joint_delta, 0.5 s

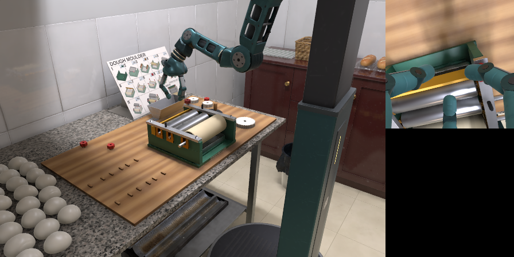R joints 9 9 95 30 -78 132, 477 -6 179, -2 1 -100, -77 -64 1, 44, tips 0 -30 152, 26 15 152, -26 15 152. Torso joints 825. Base. Camera -318 969 644, 53 -72 -44, -81 -58 -1

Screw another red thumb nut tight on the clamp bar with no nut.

R352606399488507546501t500500501i500500500m500500500 B500500500
